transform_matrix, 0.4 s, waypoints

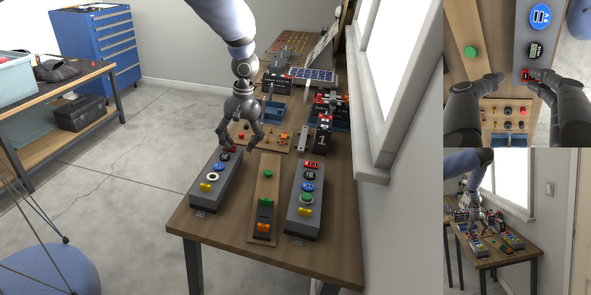R 674 -624 83, -1 3 -100, -35 93 3, 44, tips 0 -35 176, 15 32 176, -15 32 176. Base. Camera 60 -1063 585, 63 53 -56, 64 -77 0
matrix: -0.935 -0.354 -0.006 0.674 -0.354 0.935 0.029 -0.624 -0.005 0.029 -1.000 0.083; gripper: 0.044; thumb: 0.000 -0.035 0.176; index: 0.015 0.032 0.176; middle: -0.015 0.032 0.176
base: 0.000 0.000 0.000

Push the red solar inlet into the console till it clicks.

matrix: -0.936 -0.351 0.002 0.674 -0.351 0.936 -0.001 -0.642 -0.002 -0.002 -1.000 0.103; gripper: 0.039; thumb: 0.000 -0.031 0.176; index: 0.015 0.029 0.178; middle: -0.015 0.028 0.179
